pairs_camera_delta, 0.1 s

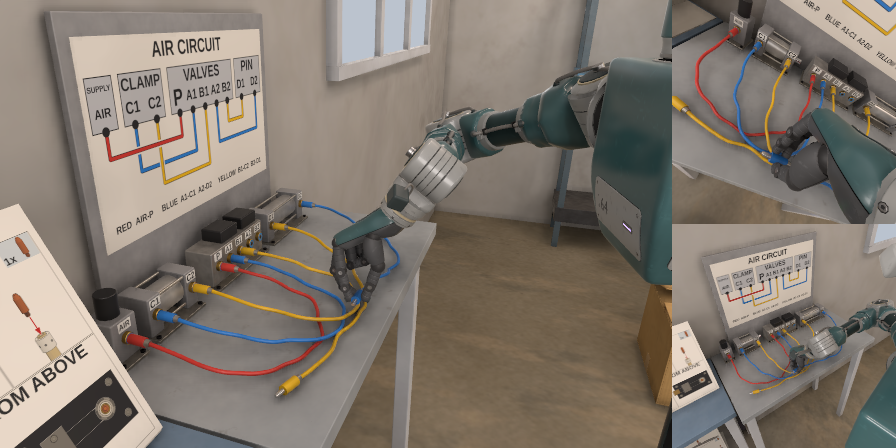R 29 105 809, -4 98 22, -91 -12 40, 9, tips 14 30 124, 24 53 126, 6 54 124, -10 41 57, -21 41 52. Base. Camera 454, 0 -93 -37

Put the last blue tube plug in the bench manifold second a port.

position x=-15 y=-13 z=+21 rotation rx=-1.6 ry=+8.7 rz=+2.8 grip=-9 thumb thumb_x=+3 thumb_y=+23 thumb_z=-8 index index_x=-3 index_y=-13 index_z=-5 middle middle_x=+0 middle_y=-9 middle_z=-5 ring ring_x=-1 ring_y=+1 ring_z=-2 little little_x=+0 little_y=+0 little_z=+0 | base forward=+0 left=+0 turn_left=+0.0
